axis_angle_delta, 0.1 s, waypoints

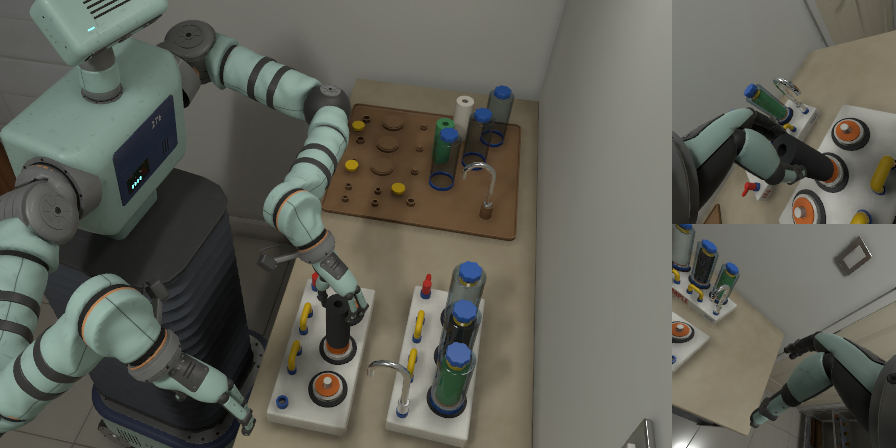R 471 -404 1127, 0 0 -100, 100 0 0, 81, tips 13 -10 103, 18 89 104, 3 90 105. L 525 -112 986, 0 -3 -100, -98 17 0, 36, tips 13 -12 104, 17 -61 105, 3 -61 105. Base. Camera 764 -700 1906, -26 62 -74, 93 38 0

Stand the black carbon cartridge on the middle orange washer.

right position: 0.0 0.0 0.0; rotation: -0.61 -0.79 -0.06 0.1
left position: 0.0 0.0 -1.3; gripper: 2.2; thumb: 0.1 -1.7 -0.3; index: 0.0 1.1 -0.2; middle: 0.0 0.6 -0.2
base: 0.0 0.0 0.0
